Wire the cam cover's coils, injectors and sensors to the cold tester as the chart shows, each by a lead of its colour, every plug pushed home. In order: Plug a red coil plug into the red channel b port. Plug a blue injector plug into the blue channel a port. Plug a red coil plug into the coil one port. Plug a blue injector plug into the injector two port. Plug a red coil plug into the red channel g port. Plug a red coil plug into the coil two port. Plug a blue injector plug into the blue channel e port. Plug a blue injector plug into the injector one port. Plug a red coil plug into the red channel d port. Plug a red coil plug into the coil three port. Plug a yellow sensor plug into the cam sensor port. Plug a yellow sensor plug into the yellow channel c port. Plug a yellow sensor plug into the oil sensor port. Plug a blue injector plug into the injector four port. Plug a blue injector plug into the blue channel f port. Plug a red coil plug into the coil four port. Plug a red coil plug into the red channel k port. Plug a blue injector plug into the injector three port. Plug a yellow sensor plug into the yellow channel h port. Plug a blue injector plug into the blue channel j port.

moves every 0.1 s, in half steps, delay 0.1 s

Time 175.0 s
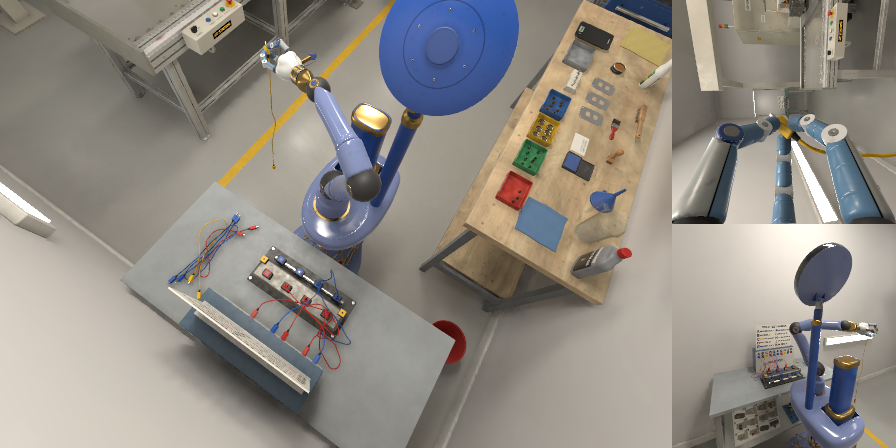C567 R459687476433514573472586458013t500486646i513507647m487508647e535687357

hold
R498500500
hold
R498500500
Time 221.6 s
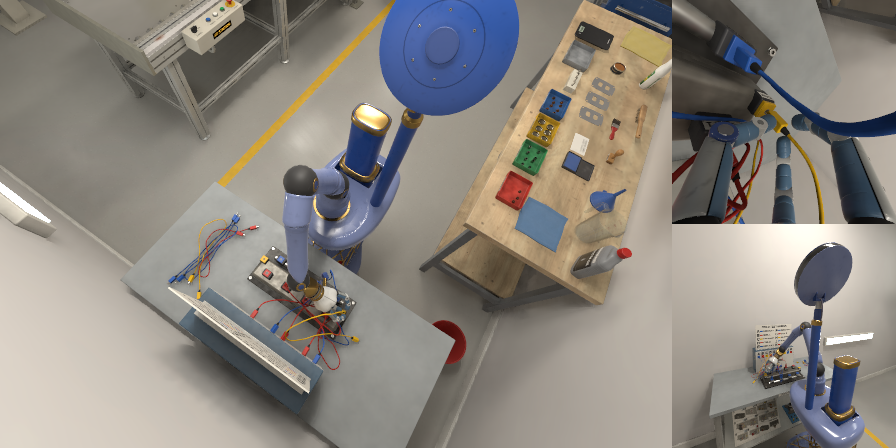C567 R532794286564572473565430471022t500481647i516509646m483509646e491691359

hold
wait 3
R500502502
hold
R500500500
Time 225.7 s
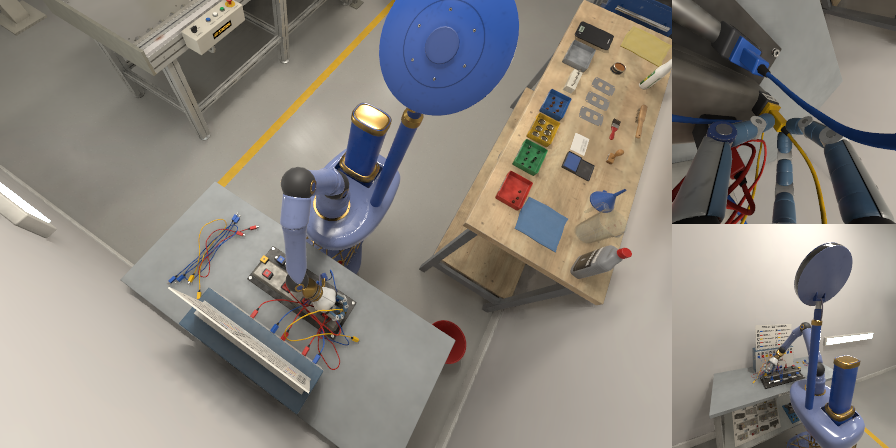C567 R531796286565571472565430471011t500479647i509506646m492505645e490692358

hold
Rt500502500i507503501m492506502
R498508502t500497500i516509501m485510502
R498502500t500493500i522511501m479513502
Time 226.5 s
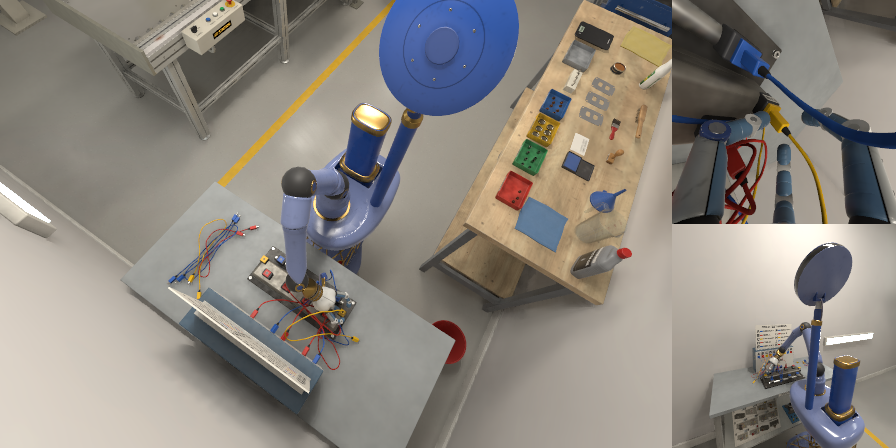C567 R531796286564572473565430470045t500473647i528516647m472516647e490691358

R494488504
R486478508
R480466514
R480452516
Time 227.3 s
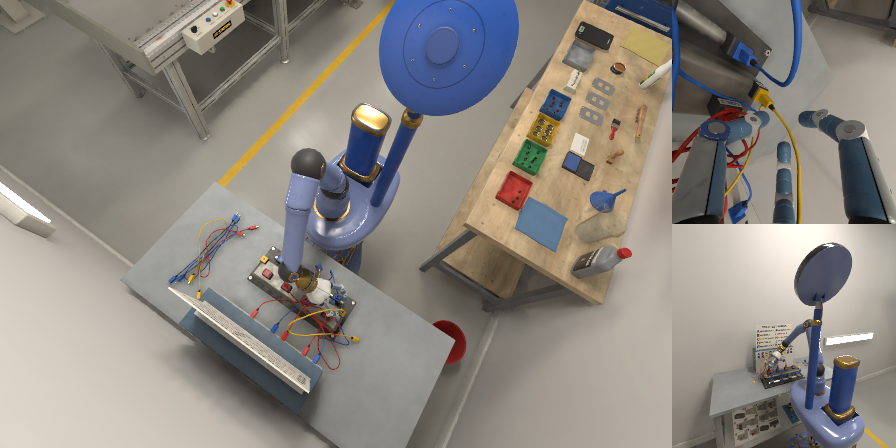C567 R525779291564572473565431470039t500472647i524514647m476514647e498683370

R508416524
R510428520
R508456512
hold
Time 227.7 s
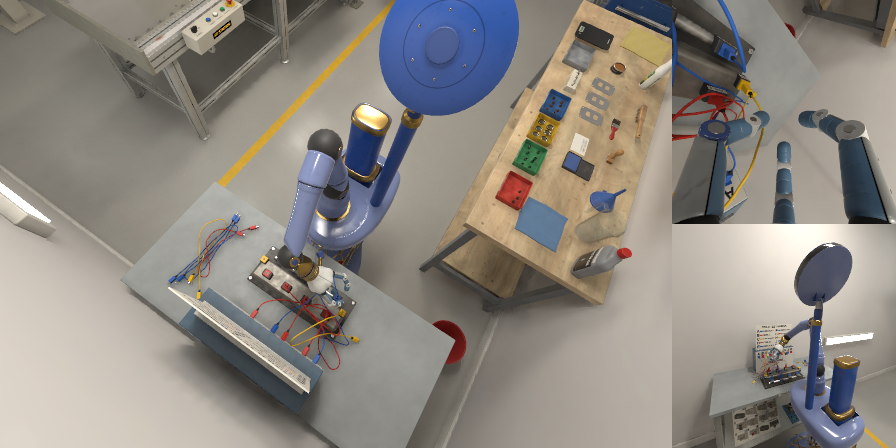C567 R526762297563572473566431470039t500472647i524514646m476514647e508678382

hold
hold
hold
hold
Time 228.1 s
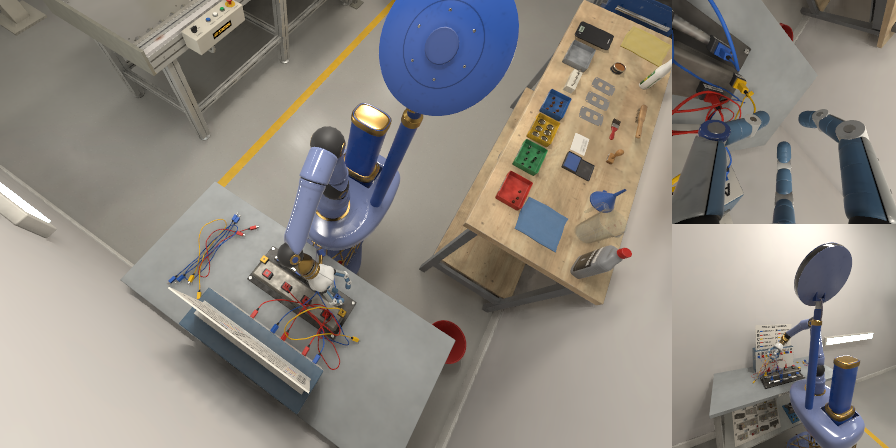C567 R527760297564572473566431470039t500472647i524514647m476514647e509678382

hold
B500502500
B499508500
B498514500
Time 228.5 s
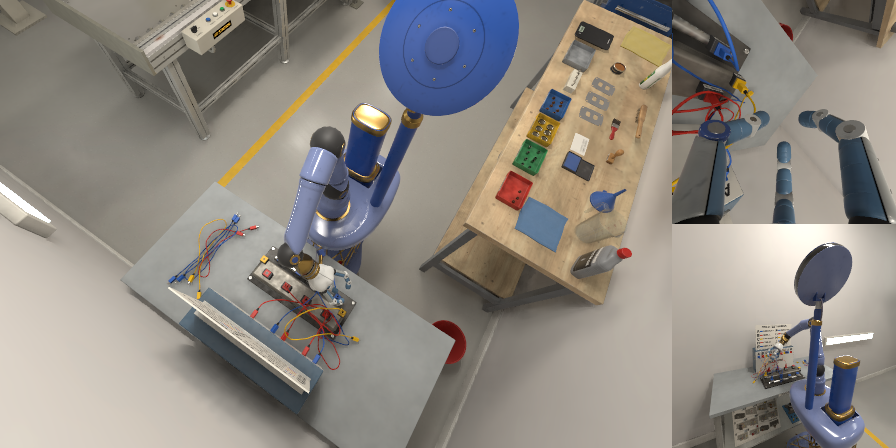C567 R527760297564572473565431470039t500472647i524514647m476514647e509678382

B498520500
B498526500
B497531500
B496536500
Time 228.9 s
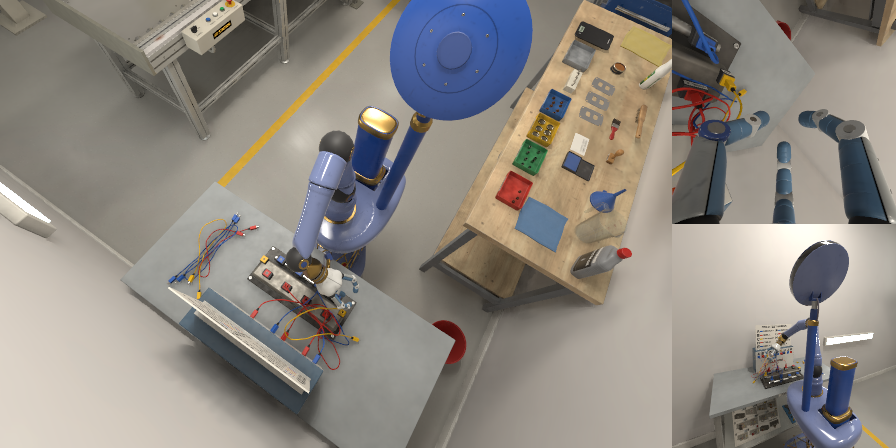C567 R534760293564572473565431470039t500472647i524514646m476514647e517678378

B496540500
B496543500
B495545500
B495547500
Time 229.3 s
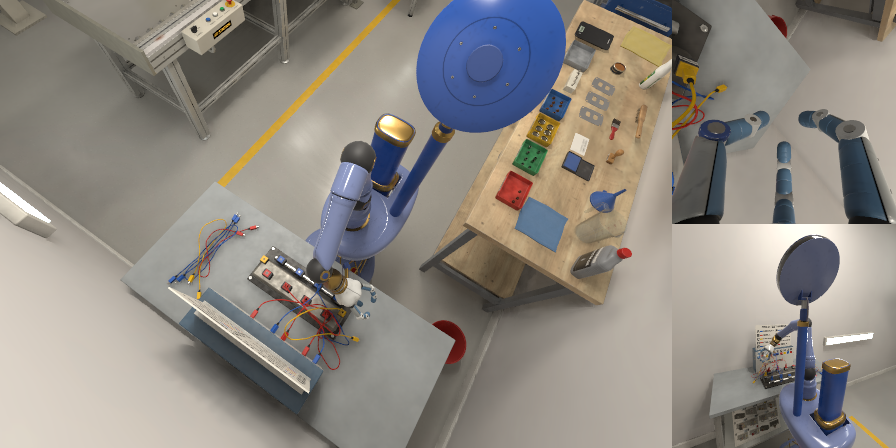C567 R550760286564572473565431470039t500472647i524514647m476514647e532678370

B495548500
B495549500
B495548500
B495546500
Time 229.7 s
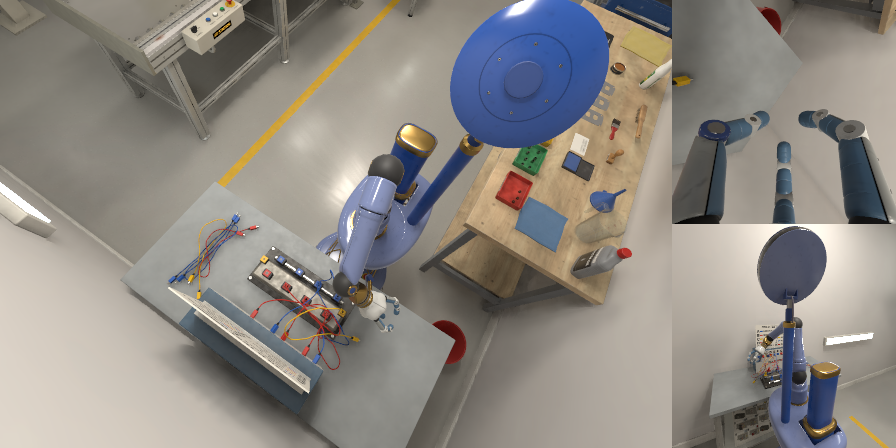C567 R569760276564572473565431470039t500472647i524514646m476514647e551678361

B496543500
B496540500
B496536500
B497531500
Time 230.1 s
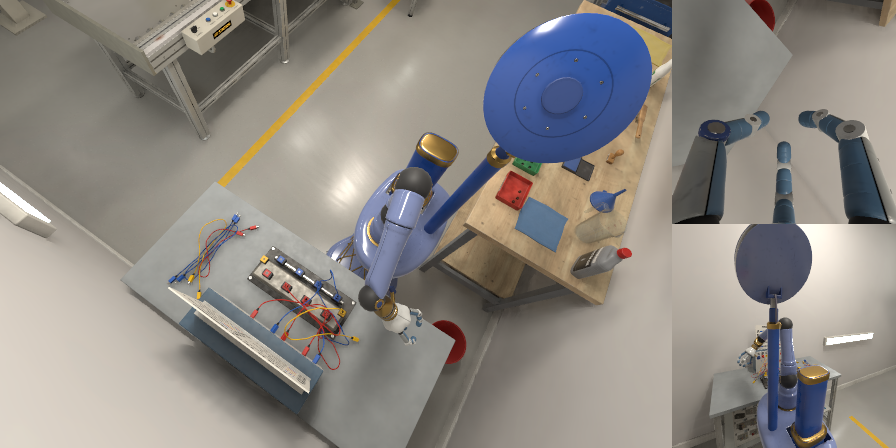C567 R586760268564572473565431470039t500472647i524514647m476514647e568678353

B498526500
B498521500
B498515500
B499508500
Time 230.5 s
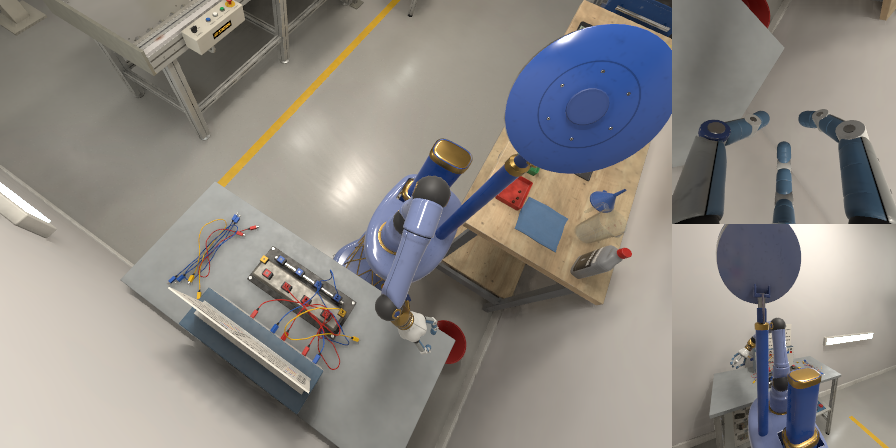C567 R597760262564572473566431470039t500472647i524514646m476514647e579678347

hold
hold
hold
hold
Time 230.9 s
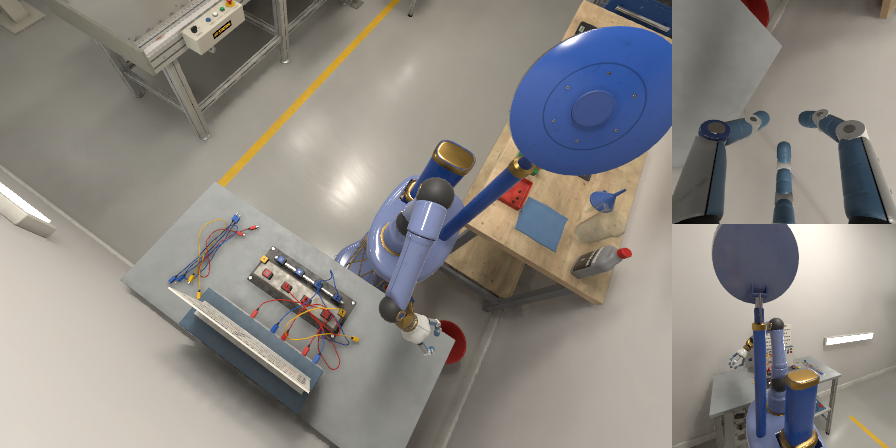C567 R598760262564572473565431470039t500472647i524514646m476514647e581678346

hold
R488510500508508498500
R476520502516516498500
R470524500524526496500
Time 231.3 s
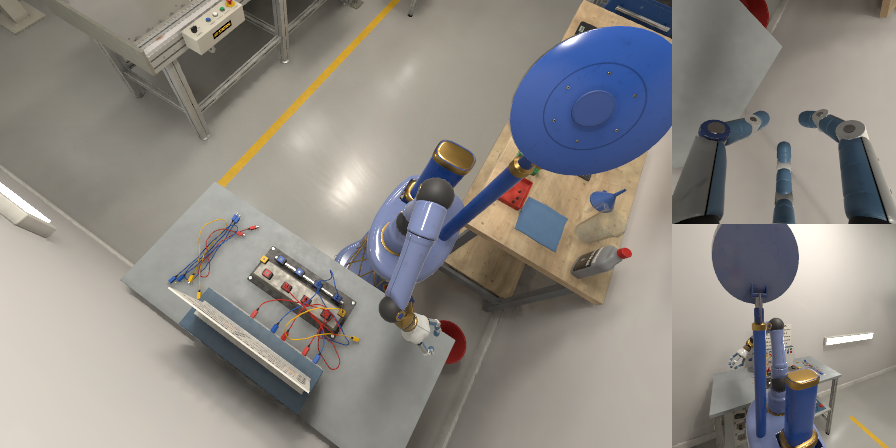C567 R598761262564572473564431467039t500472647i524514647m476514647e580678346

R468524502532534494500
R466524502536540494500
R466524500538542496500
R466524500538542496500
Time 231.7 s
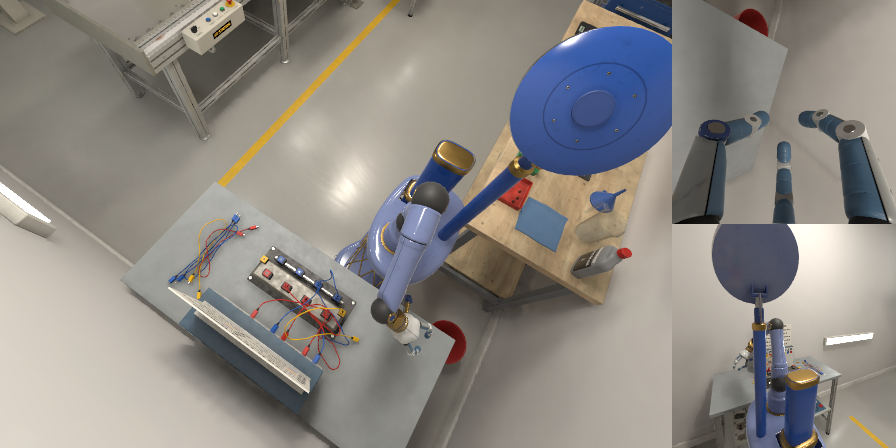C567 R590766262560576475550440438039t500472647i524514647m476514647e577679343

R464524502536544496500
R462524502536544496500
R464524502534544496500
R464524500534546496500
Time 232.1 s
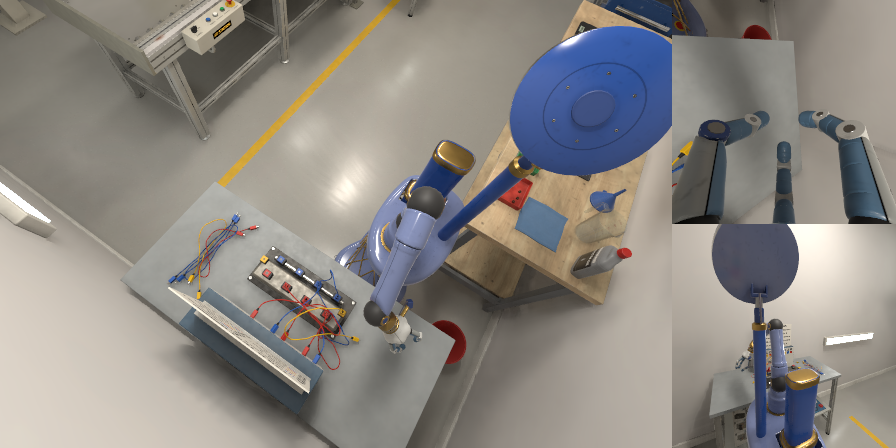C567 R582772262555581478523460411039t500472647i524514647m476514647e574680340

R464524502534546498500
R464524502532546498500
R464524500532548498500
R462522500532548500500
